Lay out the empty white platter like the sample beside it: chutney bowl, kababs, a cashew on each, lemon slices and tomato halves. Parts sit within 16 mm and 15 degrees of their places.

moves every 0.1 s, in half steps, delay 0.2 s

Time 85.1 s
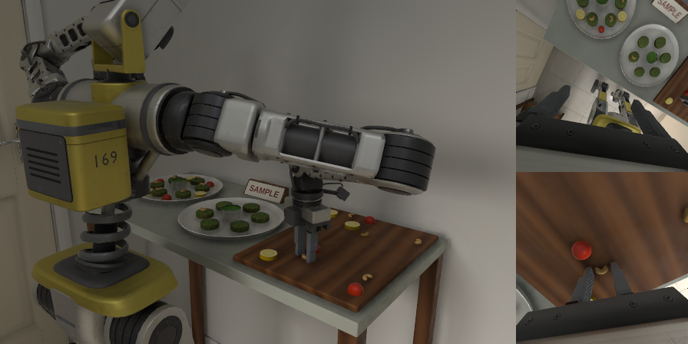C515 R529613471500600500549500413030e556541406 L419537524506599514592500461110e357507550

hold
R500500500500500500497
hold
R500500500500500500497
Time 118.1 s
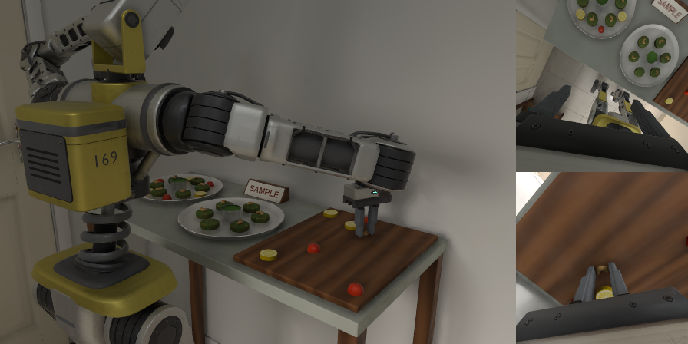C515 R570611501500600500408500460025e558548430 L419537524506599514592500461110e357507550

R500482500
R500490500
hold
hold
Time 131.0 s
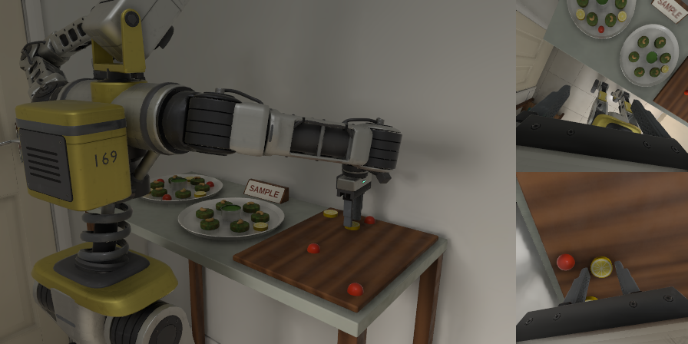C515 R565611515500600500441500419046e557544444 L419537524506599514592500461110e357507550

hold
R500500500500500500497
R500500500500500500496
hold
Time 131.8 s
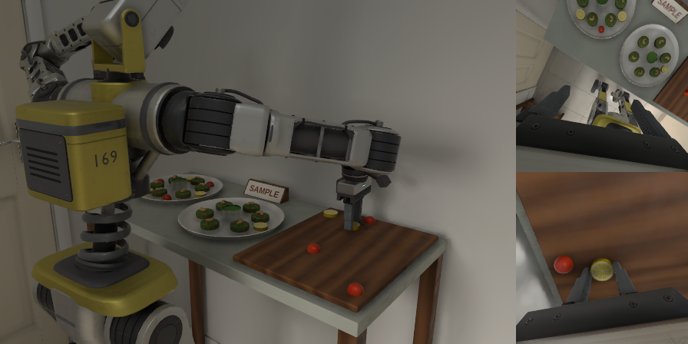C515 R565612515500600500441500419040e557545445 L419537524506599514592500461110e357507550

hold
R500498500
R500488500
R500476500
R500468500
R500470500
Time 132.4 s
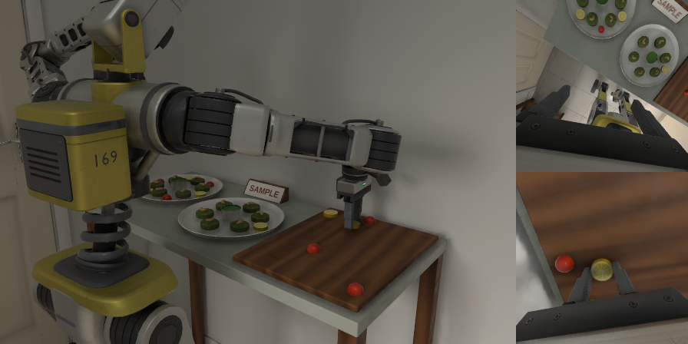C515 R565611515500600500441500419038e557544444 L419537524506599514592500461110e357507550

R500478500
R500486500
hold
hold
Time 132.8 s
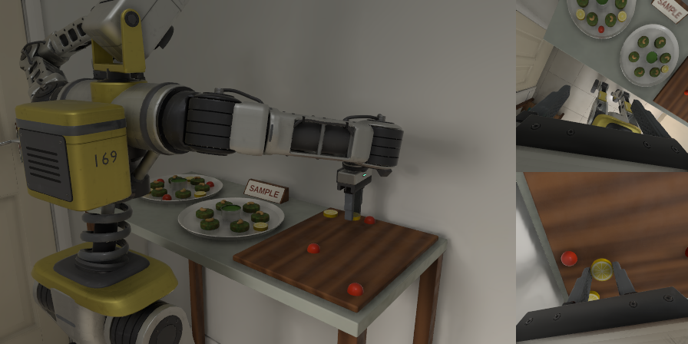C515 R565605515500600500442500419038e557542444 L419537524506599514592500461110e357507550

hold
R486486508498498501500
R465474520498496501500
R438480537500490500500
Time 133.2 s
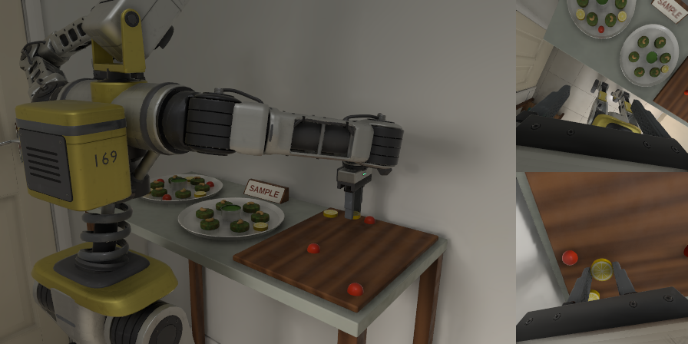C515 R565605515500600500442500419038e557542444 L419537524506599514592500461110e357507550

R419494549500486500500
R408498554500486500500
R407498555500486500500
R407500555500484500500
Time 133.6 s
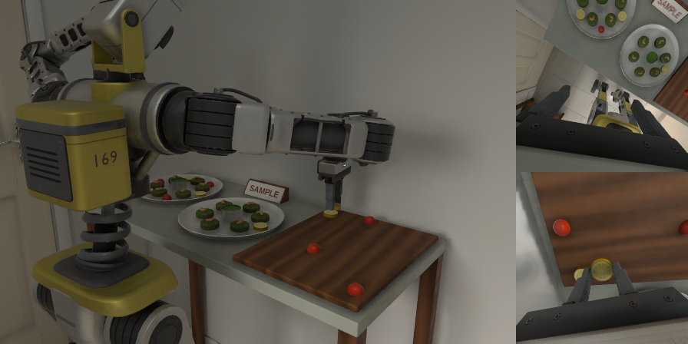C515 R551601524499600500448499415038e555541451 L419537524506599514592500461110e357507550

R405502556500484500500
R405500556500486500500
R405500556500486500500
R407500555500484500500
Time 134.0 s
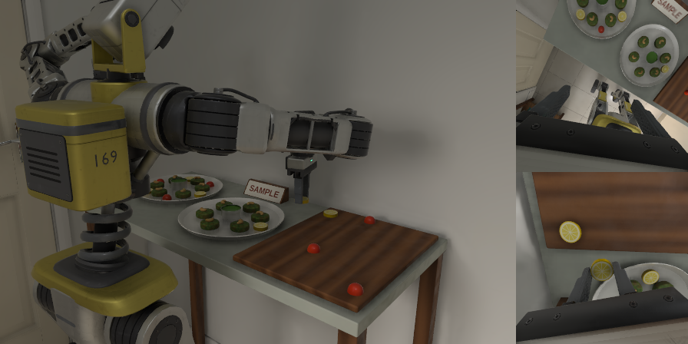C515 R531601536500600499458499409038e549542464 L419537524506599514592500461110e357507550

R407500555500484500500
R407500555500484500500
R407500555501484502500
R407504555503486500500
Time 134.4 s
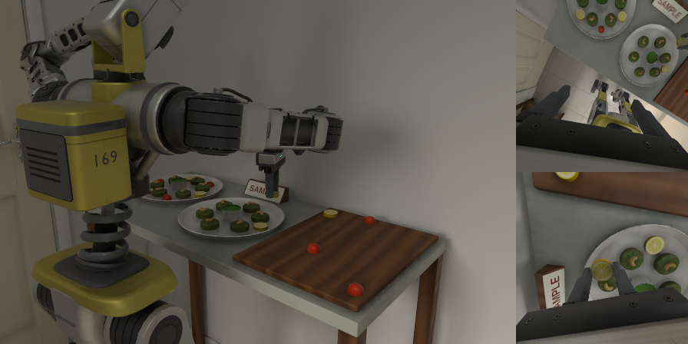C515 R511601548500600499469499405038e537543479 L419537524506599514592500461110e357507550

R414510552502488499500
R438532537500490500500
R465552520500494500500
R489556508
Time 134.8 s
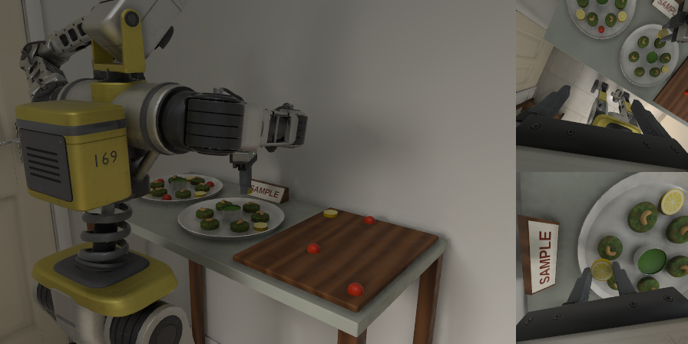C515 R492603560500600499478499402038e520542492 L419537524506599514592500461110e357507550

R497544502
R500528500
R500514500501500502506
hold
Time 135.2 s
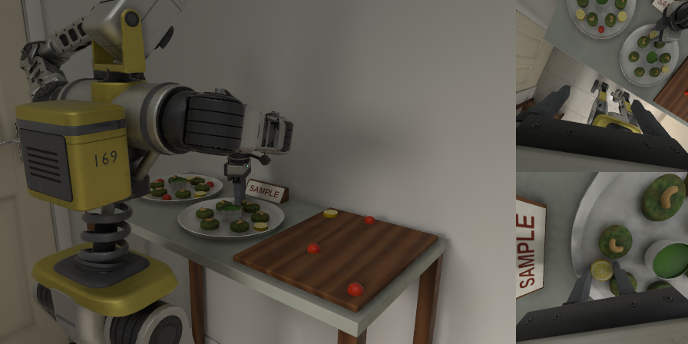C515 R489613562500600499480499402038e512547495 L419537524506599514592500461110e357507550

R500500500500500500500
hold
hold
hold
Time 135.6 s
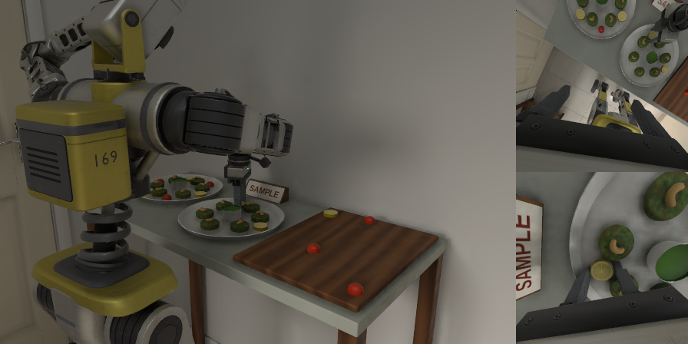C515 R489614562500600499480499402044e512548494 L419537524506599514592500461110e357507550

R500478500502500499500
R504456499
R524440492
R547442483500498500505
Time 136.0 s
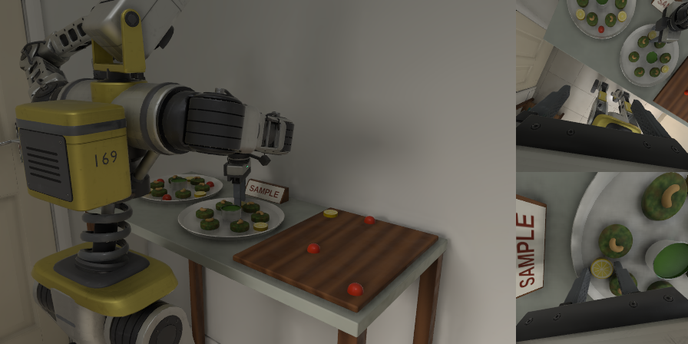C515 R489611562500600500480500402044e512547494 L419537524506599514592500461110e357507550

R573462475500496500500
R590488467500496500500
R599498466500496500500
R599500466498496501500
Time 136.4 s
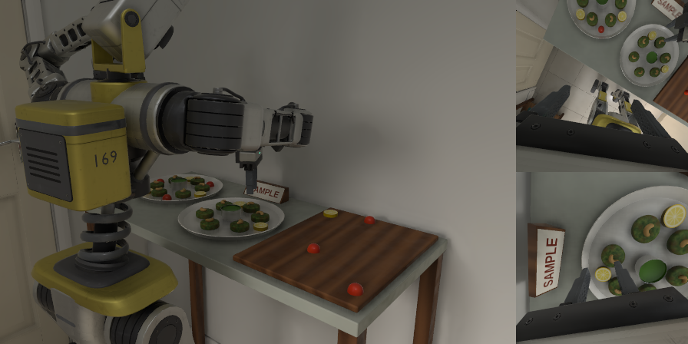C515 R501602557501600500482500402044e523542491 L419537524506599514592500461110e357507550

R597500464498496501500
R597502464500496500500
R599500466500496500500
R597500464500496500500
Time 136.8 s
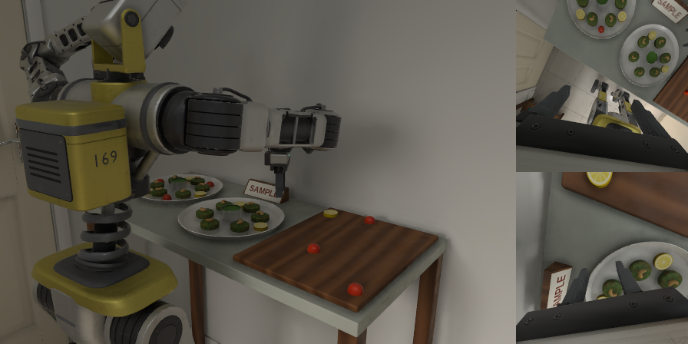C515 R522602549500600500485500401049e536541481 L419537524506599514592500461110e357507550

R594500467
R588500468500496500500
R575500473
R561502478499498498500
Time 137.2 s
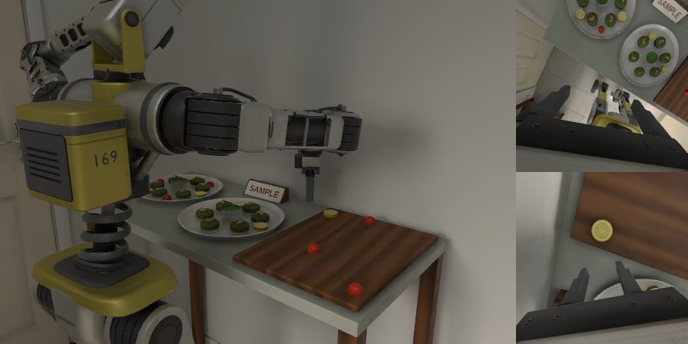C515 R542602542500600501487501401049e545541471 L419537524506599514592500461110e357507550

R541508485
R526512491
R511510495
hold
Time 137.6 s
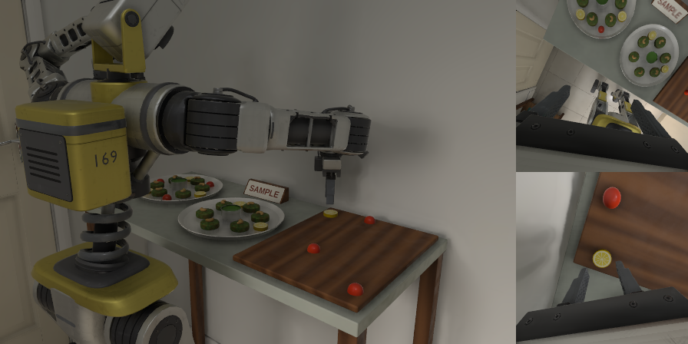C515 R554603538500600500489500401049e548541466 L419537524506599514592500461110e357507550

hold
hold
R498522501500498500500
R498542501501498502497
R497546500
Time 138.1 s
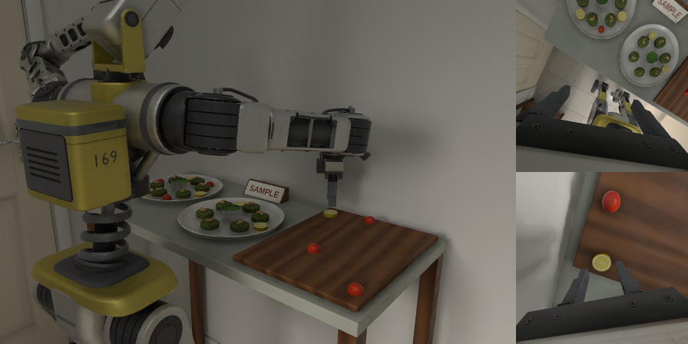C515 R555603537501600500489500401049e548541465 L419537524506599514592500461110e357507550

R498532501500500500500
R498518501
hold
hold
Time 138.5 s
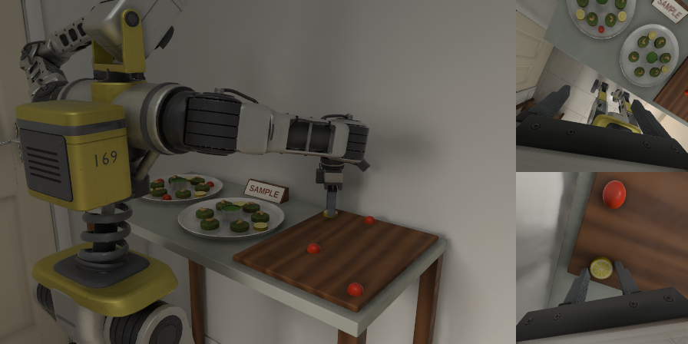C515 R554612537500600500490500401046e547545466 L419537524506599514592500461110e357507550

R502500499500500500497
hold
R500500500500500500497
hold
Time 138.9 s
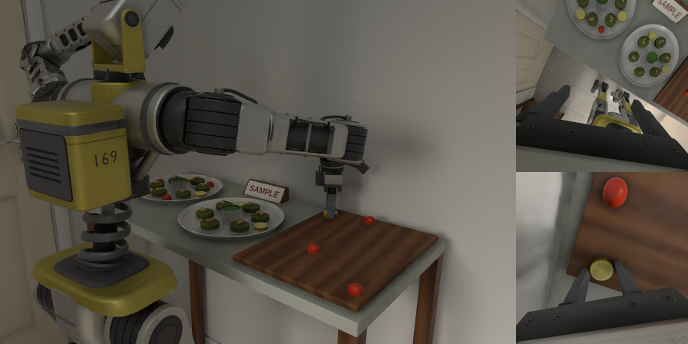C515 R554612537500600500490500401043e547545466 L419537524506599514592500461110e357507550

R500498500500500500497
hold
R500496500
R500484500
